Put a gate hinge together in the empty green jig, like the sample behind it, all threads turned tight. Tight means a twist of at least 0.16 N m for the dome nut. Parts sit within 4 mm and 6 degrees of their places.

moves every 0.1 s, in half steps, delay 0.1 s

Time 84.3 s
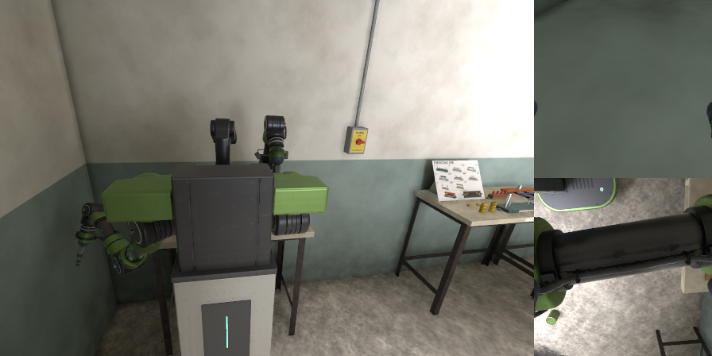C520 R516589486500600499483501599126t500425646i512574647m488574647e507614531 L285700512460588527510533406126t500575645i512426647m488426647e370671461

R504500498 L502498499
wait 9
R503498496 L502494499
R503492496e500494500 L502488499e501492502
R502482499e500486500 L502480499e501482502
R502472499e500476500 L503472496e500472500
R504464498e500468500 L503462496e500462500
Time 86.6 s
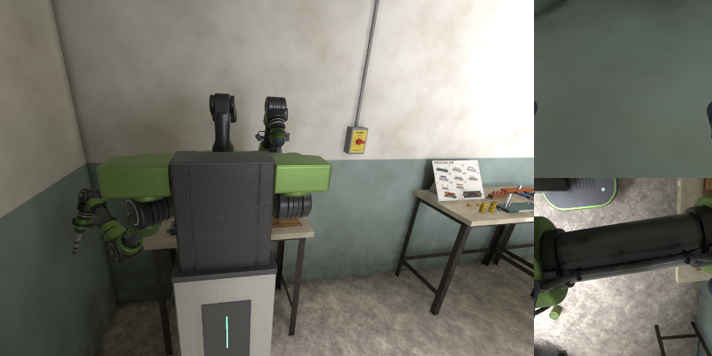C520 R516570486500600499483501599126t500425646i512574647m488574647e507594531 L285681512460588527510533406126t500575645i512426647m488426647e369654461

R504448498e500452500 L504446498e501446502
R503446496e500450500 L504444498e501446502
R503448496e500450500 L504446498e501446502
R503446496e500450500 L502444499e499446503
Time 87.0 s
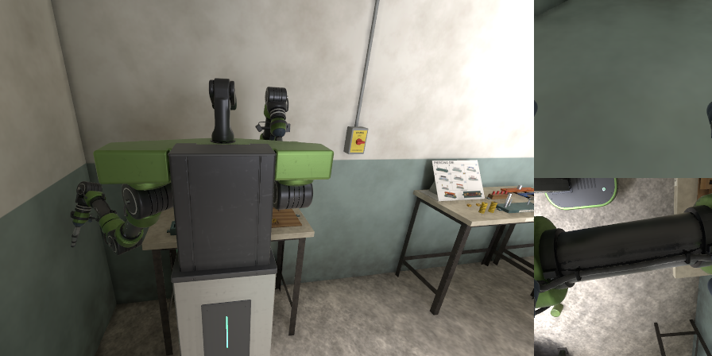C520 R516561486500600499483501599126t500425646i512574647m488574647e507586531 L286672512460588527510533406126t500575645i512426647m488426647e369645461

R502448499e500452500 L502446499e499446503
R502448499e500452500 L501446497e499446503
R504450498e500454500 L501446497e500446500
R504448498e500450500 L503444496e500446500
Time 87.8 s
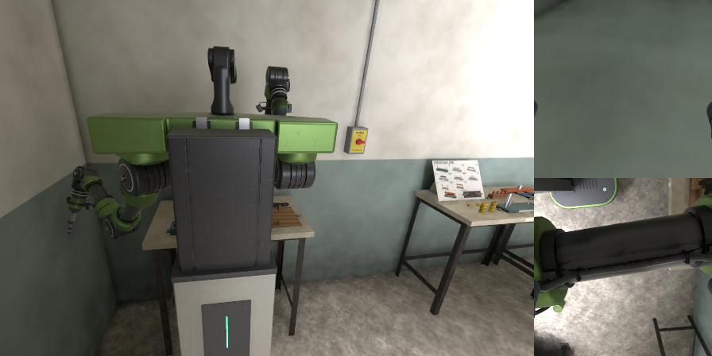C520 R516543486500600499483501599126t500425646i512574647m488574647e507568531 L286654512460588527510533406126t500575645i512426647m488426647e369627461

R503448496e500452500 L502446499e499446503
R504448498e500452500 L504446498e501446502
R504448498e500450500 L504444498e499446503
R504448498e500452500 L504446498e499446503
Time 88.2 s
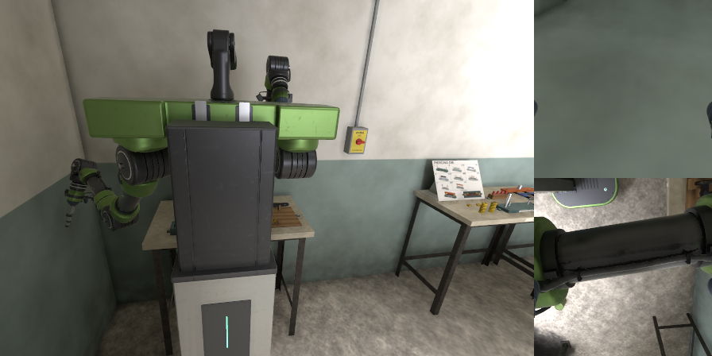C520 R516534486500600499483501599126t500425646i512574647m488574647e507559531 L285645512460588527510533406126t500575645i512426647m488426647e369618461

R504448498e500452500 L502446499e499446503
R504450498e500452500 L502448499e499446503
R504450498e500454500 L501448497e499448503
R503450496e500452500 L503446496e499448503
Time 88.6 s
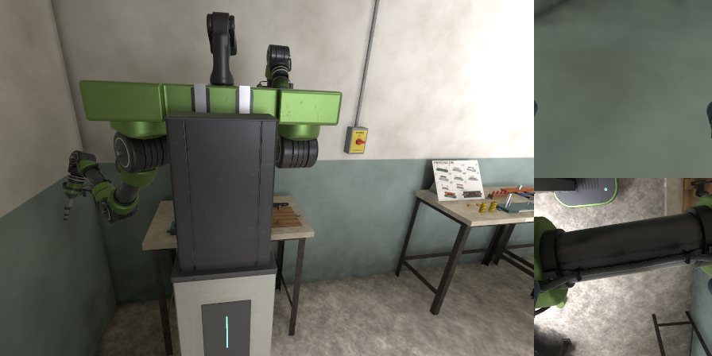C520 R516525486500600499483501599126t500425646i512574647m488574647e507550531 L285636512460588527510533406126t500575645i512426647m488426647e369609461

R503448496e500452500 L503446496e499448503
R503450496e500452500 L504446498e501448502
R505450497e502454499 L504448498e501448502
R504450498e502454499 L502448499e499446503
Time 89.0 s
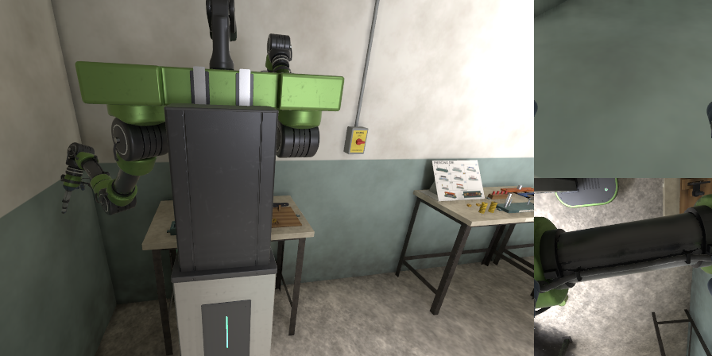C520 R516517486500600499483501599126t500425646i512574647m488574647e507541531 L285627512460588527510533406126t500575645i512426647m488426647e369601461

R504450498e502454499 L502448499e499446503
R504456498e499460498 L502454499e501448502
R503464496e501468497 L504462498e502454499
R503474496 L504472498e503466501
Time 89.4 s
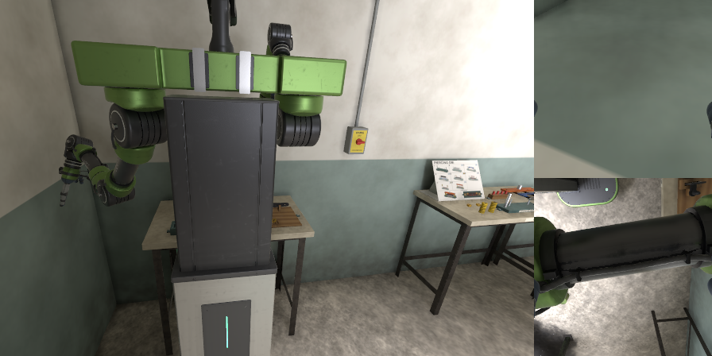C520 R516508486500600499483501599126t500425646i512574647m488574647e507533531 L285619512460588527510533406126t500575645i512426647m488426647e369592461

R504484498 L504480498e501478502
R504492498
hold
hold
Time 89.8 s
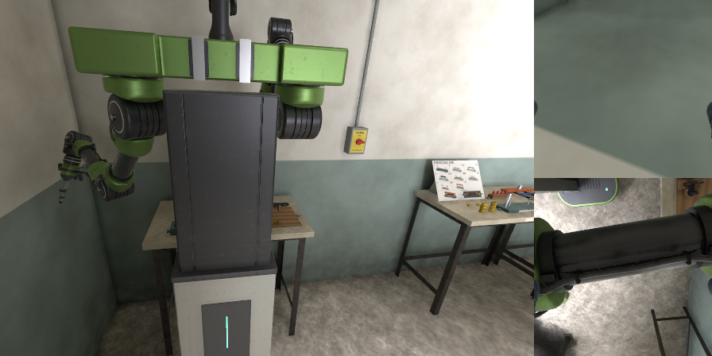C520 R516505486500600499483501599126t500425646i512574647m488574647e507530531 L286616512460588527510533406126t500575645i512426647m488426647e370588461

L503498496507492505500t500497500i500504500m500504500
L502502495515482510500t500488500i500512500m500512500
L503514494526466518500t500488500i500512500m500512500
L505524493535452522500t500489500i500511500m500511500
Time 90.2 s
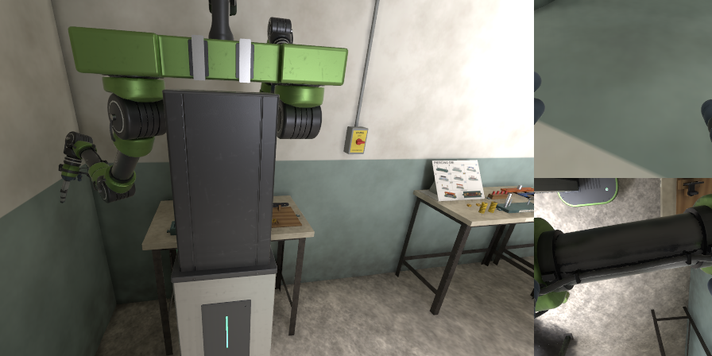C520 R516505486500600499483501599126t500425646i512574647m488574647e507530531 L285616512456585529515538409116t500568646i512434647m488434647e371589460

L512530489546438523500t500489500i500511500m500511500
L517532482553428524500t500489500i500511500m500511500
L525532471558422519500t500489500i500511500m500511500
L534534461559418516500t500489499i500511498m500511498
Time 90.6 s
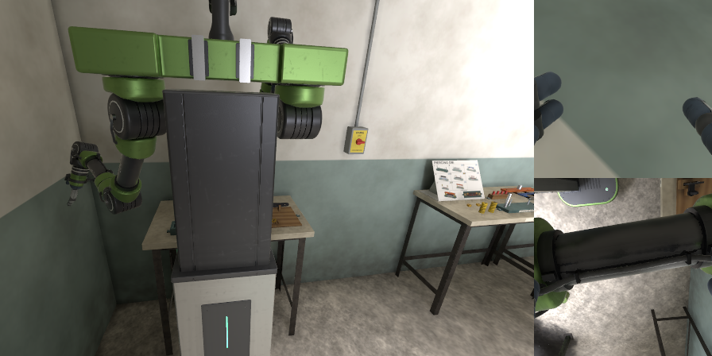C520 R516505486500600499483501599126t500425646i512574647m488574647e507530531 L286621510434570529537563432089t500554646i512448647m488448647e379597454

L543534454558416510500t500489495i500511494m500511494
L553534447557416506500t500489490i500512489m500512489
L562536442558416498500t500487485i500513486m500513486
L572538439558416494500t500488488i500511489m500511489
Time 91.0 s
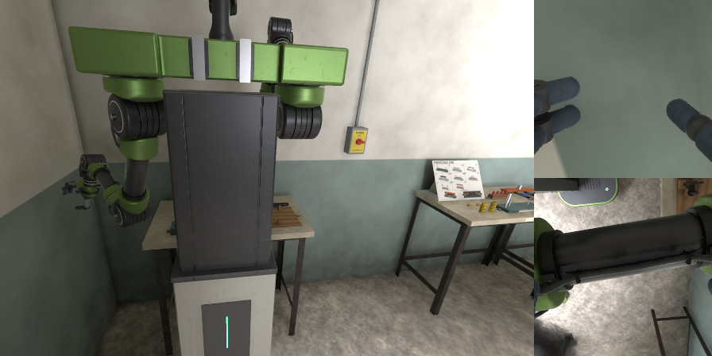C520 R516505486500600499483501599126t500425646i512574647m488574647e507530531 L293627502419558514555581480059t500540639i512463639m488463639e390605445

L581542439557416488500t500498500i500501500m500501500
L590542438554416482500t500492497i500505498m500505498
L598544441554416478500t500498498i500502499m500502499
L606544443554416473500t500499496i500502497m500502497
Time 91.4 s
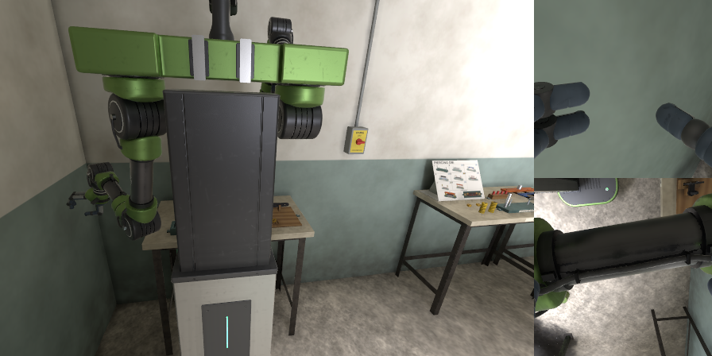C520 R516505486500600499483501599126t500425646i512574647m488574647e507530531 L307635492422562494556575535042t500530632i512471633m488471633e402610436

L614544450553418467500t500499498i500501498m500501498
L621542455551420464500t500500499i500500499m500500499
L630538462548420458500t500499500
L634532471546422455500
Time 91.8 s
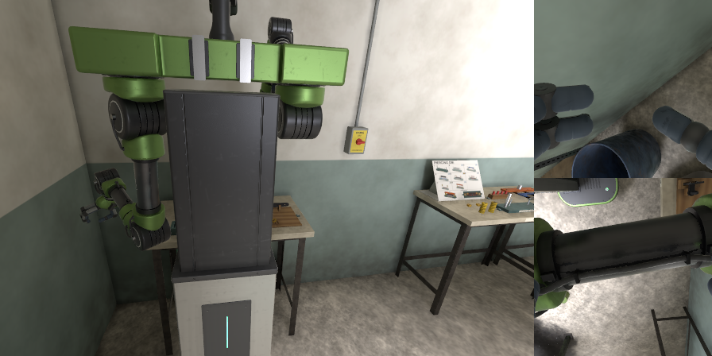C520 R516505486500600499483501599126t500425646i512574647m488574647e507530531 L326643483441579482540547579039t500529629i512472630m488472630e414613426

L639524480546422450500
L640516486545426449500
L634506492541432449500
L622498498535440452500
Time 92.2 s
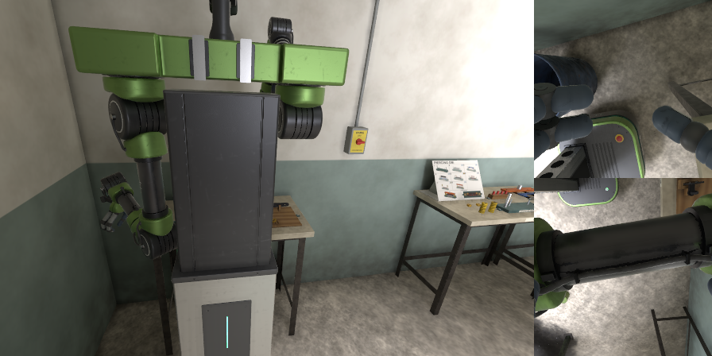C520 R516505486500600499483501599126t500425646i512574647m488574647e507530531 L351647480474596487508516598039t500529629i512472630m488472630e425613416

L594494502528454460500
L567494503520468469500
L537496501511482483500
L518496499
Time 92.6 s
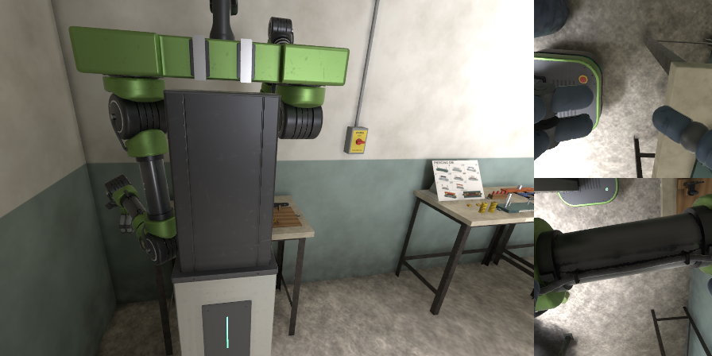C520 R517505486500600499483501599126t500425646i512574647m488574647e507530531 L367647481498600499483501599039t500529629i512472630m488472630e433611409

hold
hold
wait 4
L500498496
hold
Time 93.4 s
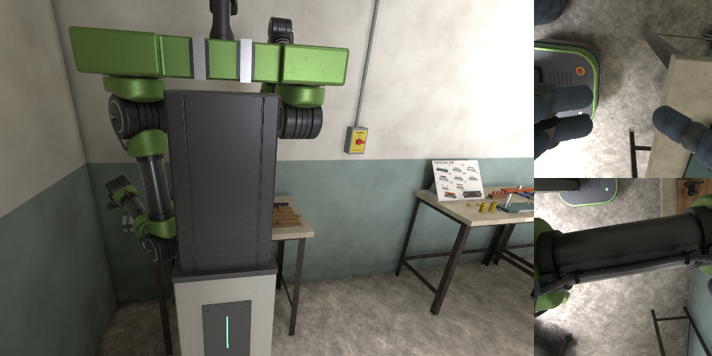C520 R517505486500600499483501599126t500425646i512574647m488574647e507530531 L368646481500600500481500598039t500529629i512472630m488472630e434611408

hold
hold
hold
B501496500
B504490500
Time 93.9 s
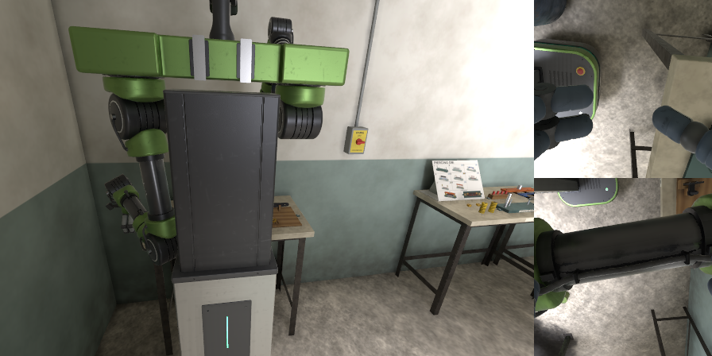C520 R517505486500600499483501599126t500425646i512574647m488574647e507530531 L368646481500600500481500598039t500529629i512472630m488472630e434611408

B507482500
L507498501500500500500 B509475500
L508498502 B512468500
B515461500
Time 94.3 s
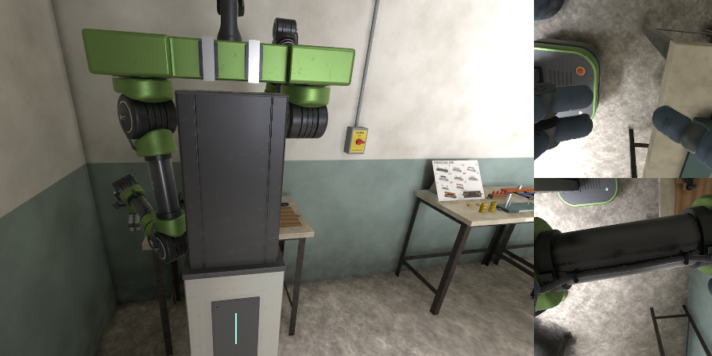C520 R523505490501600499483501598126t500425646i512574647m488574647e513530534 L375647485501600500481500598039t500529629i512472630m488472630e440611411

B517455500
B518449500
B520445500
B522440500
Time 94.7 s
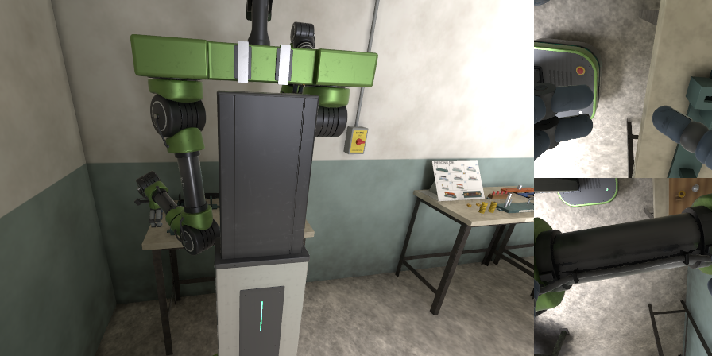C520 R541505501500600499483501599126t500425646i512574647m488574647e529530544 L393647495501600500481500598039t500529629i512472630m488472630e456611421

B524436500
R506500499 B525433500
B526431500
B526429500
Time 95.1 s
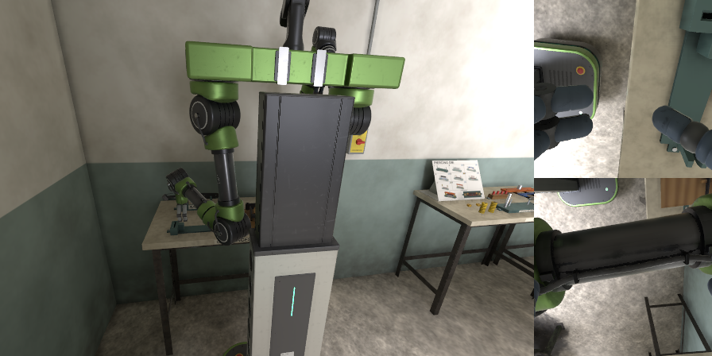C520 R566505515500600499483501599126t500425646i512574647m488574647e553530558 L417647510501600500481500598039t500529629i512472630m488472630e480611435

B526428500
B526429500
B526430500
B525432500
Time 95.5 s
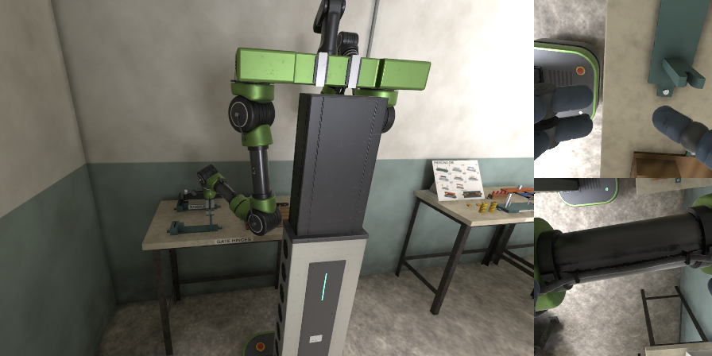C520 R593505531500600499483501599126t500425646i512574647m488574647e580530574 L444646526500600500481500598039t500529629i512472630m488472630e507611451

B524434500
B523438500
B522442500
B520446500
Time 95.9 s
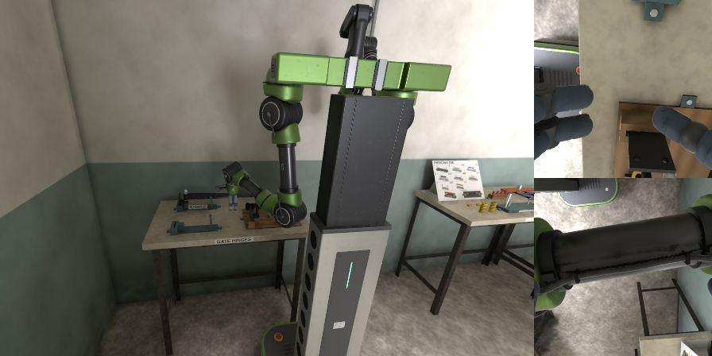C520 R618505545500600499483501599126t500425646i512574647m488574647e605530588 L469646540500600500481500598039t500529629i512472630m488472630e532611465

B518451500
B516457500
B514464500
B511471500
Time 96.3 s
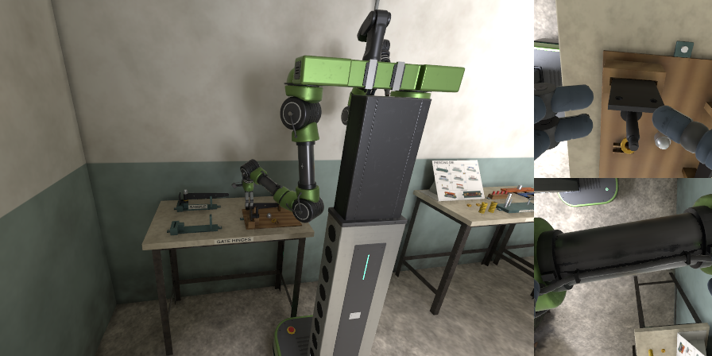C520 R636505556500600499483501599126t500425646i512574647m488574647e624530599 L487646551500600500481500598039t500529629i512472630m488472630e551611476

B508478500
B505485500
hold
hold
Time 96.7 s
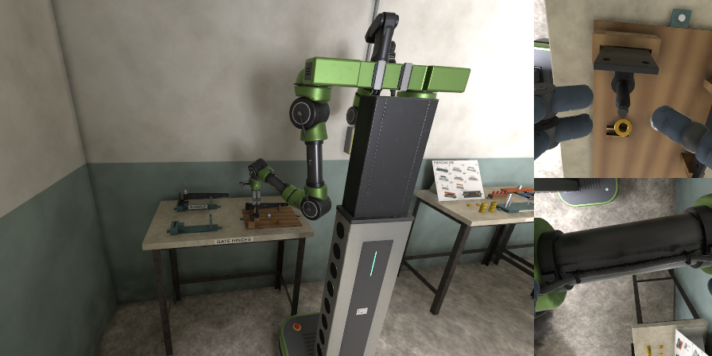C520 R644505560500600499483501599126t500425646i512574647m488574647e633530605 L495646555500600500481500598039t500529629i512472630m488472630e560611482

hold
hold
hold
hold
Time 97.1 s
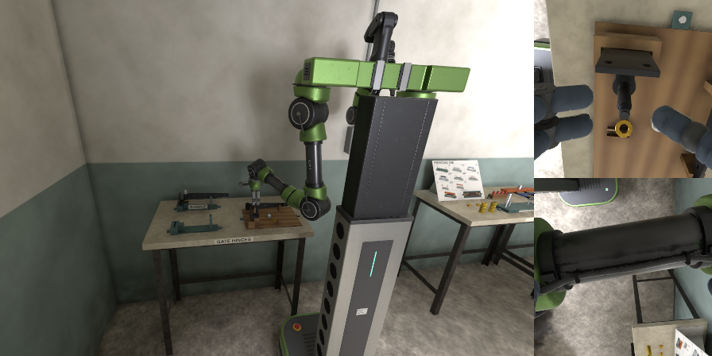C520 R642505559500600499483501598126t500425646i512574647m488574647e633530605 L494647554501600500481500598039t500529629i512472630m488472630e560611482

hold
hold
hold
hold
